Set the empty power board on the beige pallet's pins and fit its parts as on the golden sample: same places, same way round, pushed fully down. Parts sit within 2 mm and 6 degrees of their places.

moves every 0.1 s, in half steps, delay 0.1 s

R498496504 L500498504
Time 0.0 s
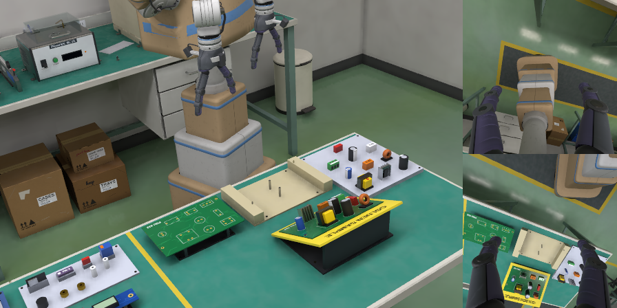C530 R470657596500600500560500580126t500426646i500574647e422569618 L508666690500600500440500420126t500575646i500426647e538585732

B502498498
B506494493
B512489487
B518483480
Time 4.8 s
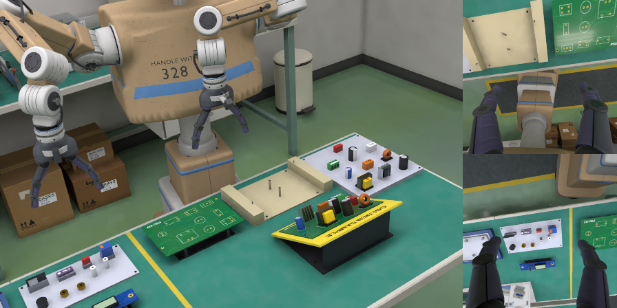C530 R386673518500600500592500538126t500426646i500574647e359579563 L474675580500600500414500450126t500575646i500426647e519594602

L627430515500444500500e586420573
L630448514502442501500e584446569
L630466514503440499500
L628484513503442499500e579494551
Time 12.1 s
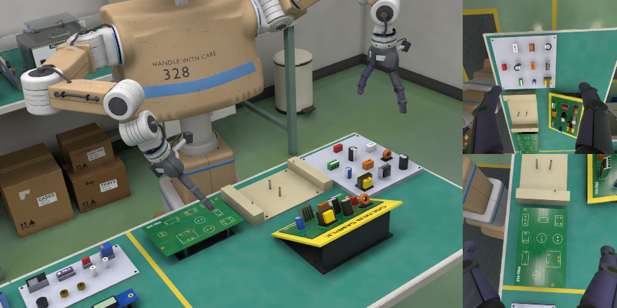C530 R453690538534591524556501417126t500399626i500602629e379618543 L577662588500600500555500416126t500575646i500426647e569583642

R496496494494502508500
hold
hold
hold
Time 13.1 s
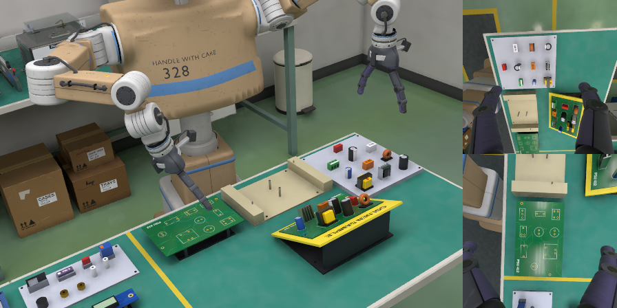C530 R452689536529594519555500416126t500399626i500602629e382613543 L577661588500600500555500416126t500575646i500426647e569583642

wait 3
R497506501t500512510i500487508
R497514501
R497528501t500512510i500488507
R499540502t500505504i500497501
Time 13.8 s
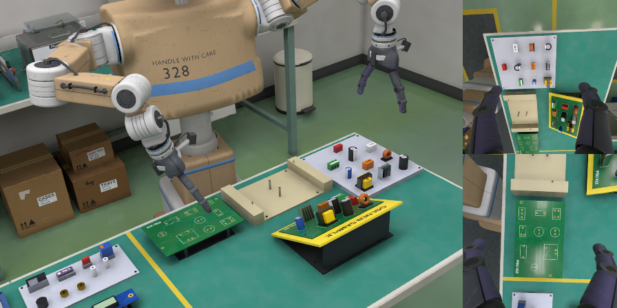C530 R452690536529594519555500416126t500407634i500593635e382614543 L577661588500600500555500416126t500575646i500426647e569583642

R499554502t500499500i500497502
R499560502498500499500t500504502i500489506
R498564504t500501501i500498502
R496564503t500508504i500492504
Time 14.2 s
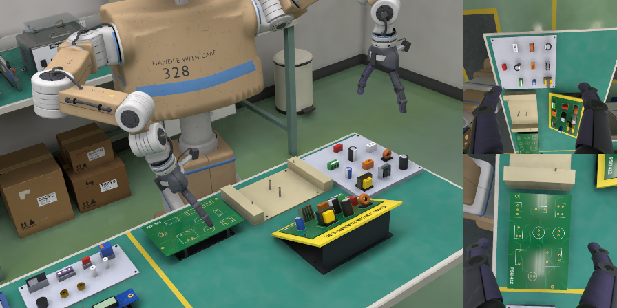C530 R452702536529594519555500416126t500413638i500585640e383620542 L577661588500600500555500416126t500575646i500426647e569583642

R497558501t500499500i500503499
R497550501i500503499
R499532502i500504498
R498520504
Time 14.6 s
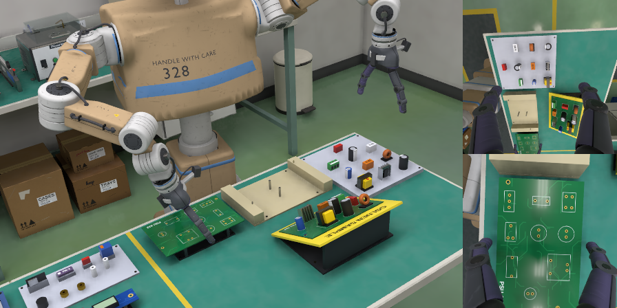C530 R452714536529594519555500416126t500413639i500586640e385628542 L577661588500600500555500416126t500575646i500426647e569583642

R498508504
hold
R497498501
hold
Rt500509505i500494504
Rt500515508i500488508
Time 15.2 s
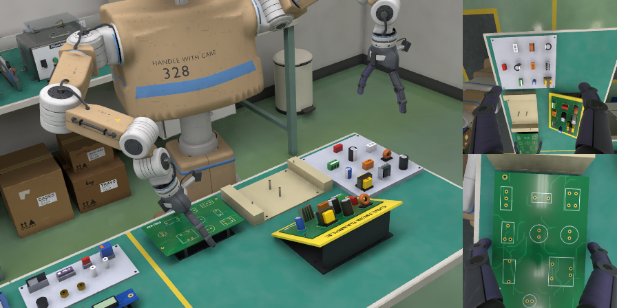C530 R452716536529594518555500416126t500412638i500587639e385630543 L577661588500600500555500416126t500575646i500426647e569583642

Ri500488507
Rt500507503i500487505
Rt500500499i500490504
Rt500512504i500473508
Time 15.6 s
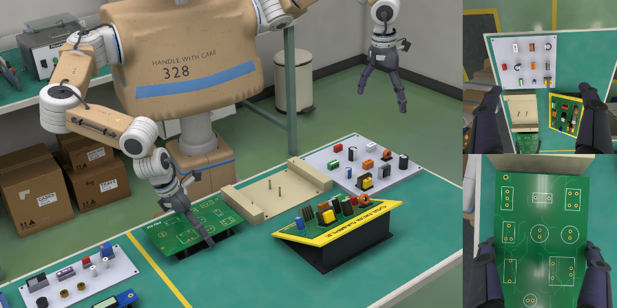C530 R452716536529594518555500416126t500423644i500580644e385630543 L577661588500600500555500416126t500575646i500426647e569583642

Rt500526507i500457508
Rt500530508i500453507
Rt500535508i500448506
Rt500535508
Ri500449507
hold
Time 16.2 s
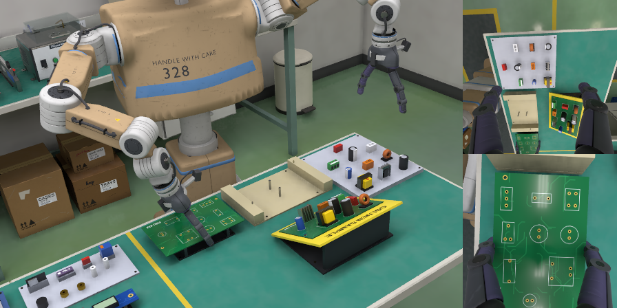C530 R452716536529594519555500416126t500423644i500575645e385630543 L577661588500600500555500416126t500575646i500426647e569583642

hold
R499494502 L496500504t500488500i500512500
R499486502 L492504507
R499474502 L488508510t500489500i500511500
R501462503e501474498 L484514514t500493499i500510499
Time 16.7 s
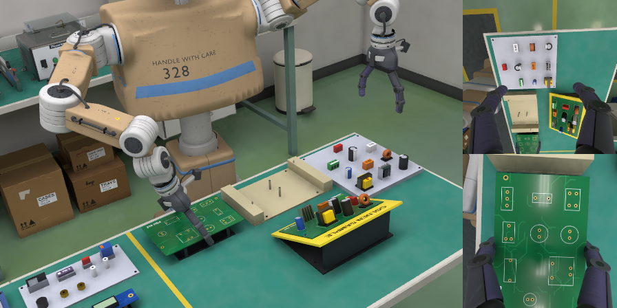C530 R452715536528594519555500416126t500423644i500576645e385629542 L577662588500600500555500416113t500565647i500435647e570583642

R510458507 L480520521t500494500i500511500
R522460518 L477526524t500494500i500511500
R550470539 L474528525t500494500i500512500
R575478556 L470532528t500493500i500505500
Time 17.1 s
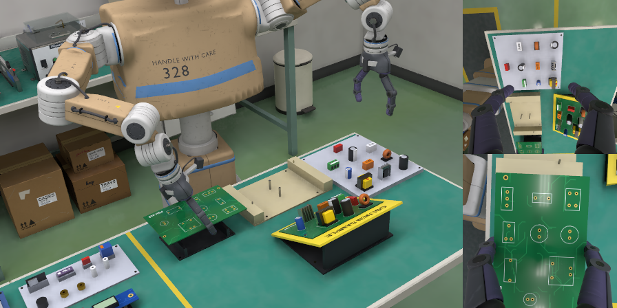C530 R455707538529594518555500416126t500423644i500576645e385625542 L573667592500600500555500416091t500556646i500449647e573585645

R590488566 L469534529t500493500i500505500
R596492571 L469536531t500492500i500504500
R594496570e595502521 L469534529t500501500i500502500
R594496570e596500531 L469532529t500496500i500513499e506512505
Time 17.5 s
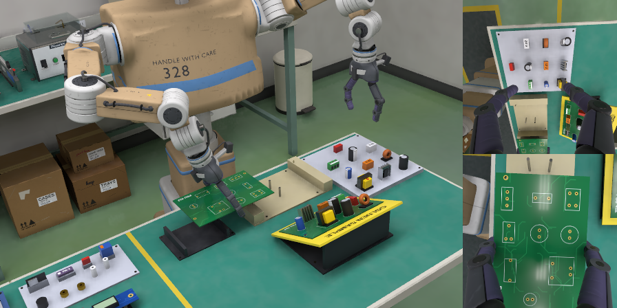C530 R474706551528594519555500416126t500423644i500576645e400625544 L567675598500600500555500416075t500547646i500455647e576589649

R596496571e602502538 L470530528t500499500i500501500
R594496570e600504546 L474526525t500496500
R591498568t500536508i500449507e596504553 L478522520i500501500
R585500563 L481516515t500498500i500498500
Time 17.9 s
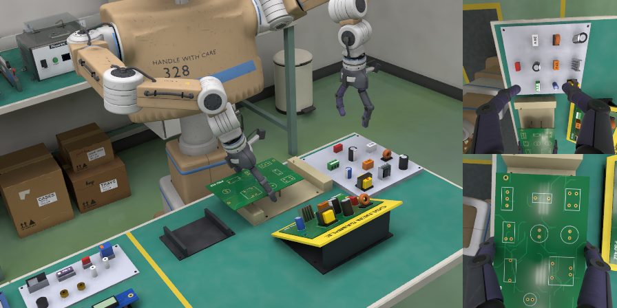C530 R495706565528594519555500416126t500423644i500576645e420626551 L562682603500600500555500416071t500546646i500458647e578591650

R565506549 L485510512
R538514531 L489506508i500497500
R514516512 L494502504
R500512504
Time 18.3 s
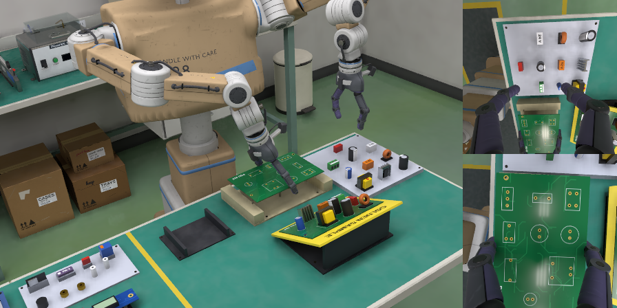C530 R507708573528594519555500416126t500424644i500576645e434627561 L560684605500600500555500416070t500544646i500458647e579593651

R496506503
hold
R497496501
hold
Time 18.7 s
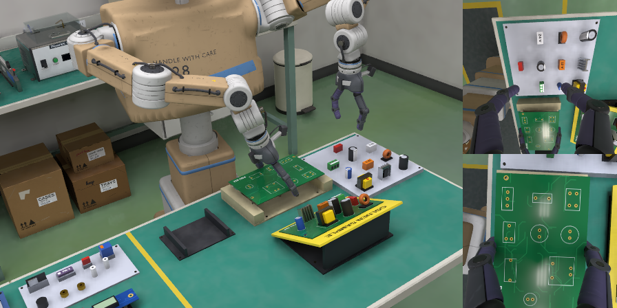C530 R507710573529594518555500416126t500424644i500576645e435629562 L560684605500600500555500416071t500544646i500457647e579593651

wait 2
L495496502
R496496500
L496496500
hold
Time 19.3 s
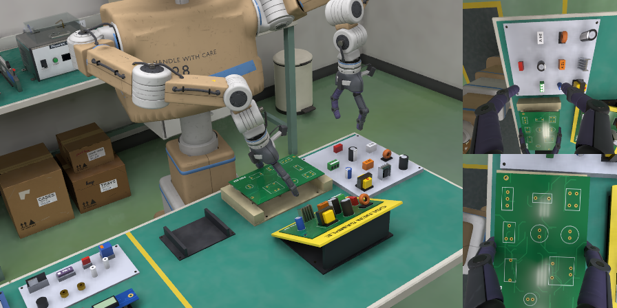C530 R507710573529594518555500416126t500424644i500576645e434629562 L560684605500600500555500416071t500544646i500457647e579593651

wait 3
Ri500450507
hold
hold
R496498503
R496502503501500503500
R495506502503500504500
R495508502
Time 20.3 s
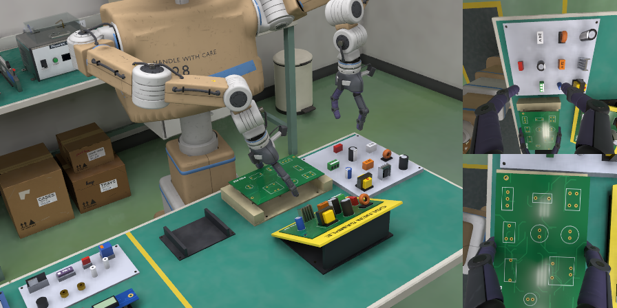C530 R507710573528594519555500416126t500424644i500576644e435629562 L560684605500600500555500416071t500544646i500457647e579593650

R496508500
R496508503
R496508503
R497508501
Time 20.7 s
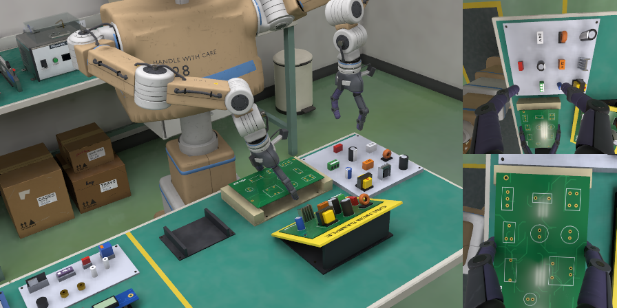C530 R507712573527594520555502416126t500424644i500576644e436630563 L560684605500600500555500416071t500544646i500457647e579593650

R497508501
R496506503
R495504502
R496496500
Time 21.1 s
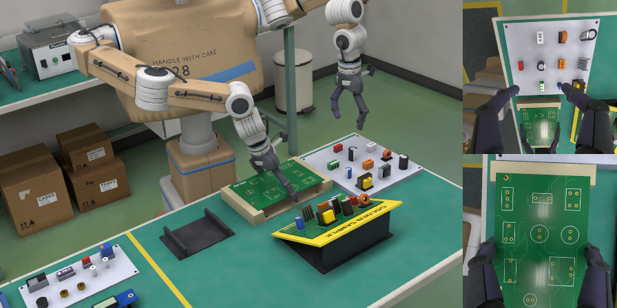C530 R507715573527594520555502416126t500424644i500576644e436631563 L560684605500600500555500416071t500544646i500457647e579593650

hold
hold
hold
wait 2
R496496503t500518506i500476507 L502500496500508500500t500495500i500505500
